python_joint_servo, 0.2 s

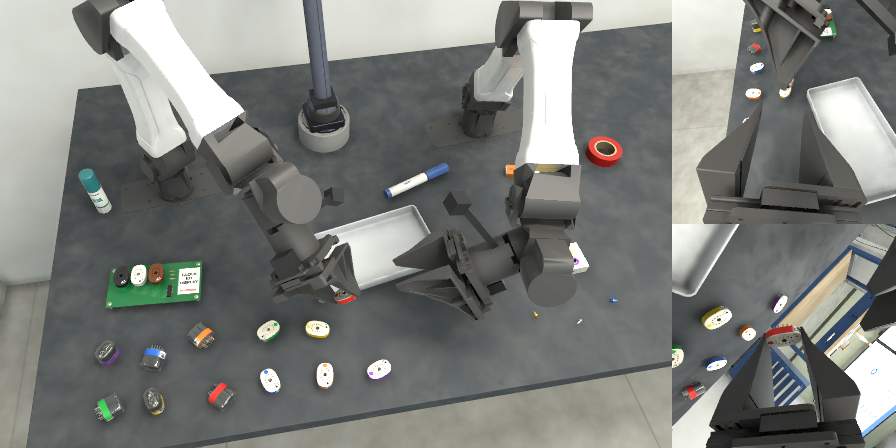R joints 29 -1 123 12 91 54, 409 -73 104, 65 33 -69, 22 79 57, 35. L joints 18 28 93 38 32 96, 421 7 144, -9 -87 -49, -93 24 -26, 46. Camera 788 -183 820, -56 15 -81, 26 97 -1
right.servo_j([0.500, -0.017, 2.139, 0.211, 1.595, 0.940])
right.gripper.move(0.035)
left.servo_j([0.311, 0.493, 1.627, 0.664, 0.551, 1.676])
left.gripper.move(0.046)

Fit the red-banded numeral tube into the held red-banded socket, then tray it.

right.servo_j([0.474, -0.055, 2.197, 0.122, 1.535, 0.912])
right.gripper.move(0.025)
left.servo_j([0.339, 0.556, 1.529, 0.731, 0.539, 1.651])
